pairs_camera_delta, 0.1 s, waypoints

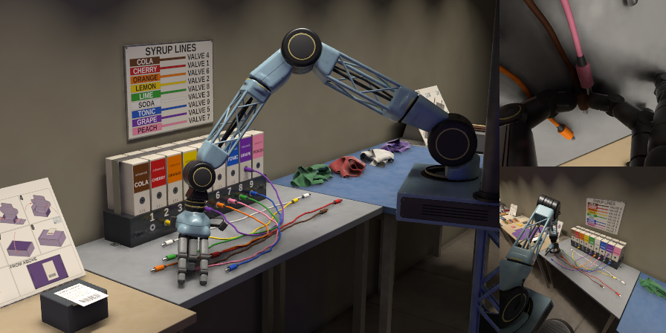R -181 299 2018, -13 99 8, 24 11 -97, 11, tips 0 -19 156, 30 104 172, 0 15 160, -30 102 174. Base. Camera 781, 0 -97 -24

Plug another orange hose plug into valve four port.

position x=+0 y=+2 z=+1 rotation rx=+0.3 ry=+0.0 rz=+0.1 grip=-11 thumb thumb_x=+0 thumb_y=+2 thumb_z=+0 index index_x=+0 index_y=-5 index_z=+3 middle middle_x=+0 middle_y=-5 middle_z=-2 ring ring_x=+0 ring_y=-1 ring_z=+0 | base forward=+1 left=+0 turn_left=+0.0
